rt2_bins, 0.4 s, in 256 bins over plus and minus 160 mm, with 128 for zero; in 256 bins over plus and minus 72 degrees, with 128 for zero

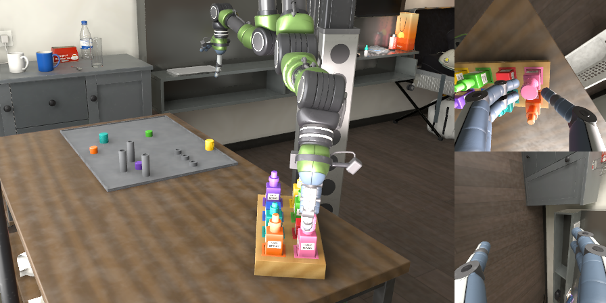R 224 -539 156, 26 -58 -77, 31 -71 63, 126, tips 0 -75 146, 12 74 147, -12 74 147. L 161 809 120, -4 -13 -99, 33 94 -13, 35, tips 0 26 146, 12 -26 147, -12 -26 147. Base. Camera 430 1627 574, -12 -92 -36, -99 12 2

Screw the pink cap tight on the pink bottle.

0 128 128 128 128 128 128 0 128 128 128 128 128 128 128 128 128 128 128 125 128 129 108 207 128 124 128 128 132 128 128 133 128 128 128 128
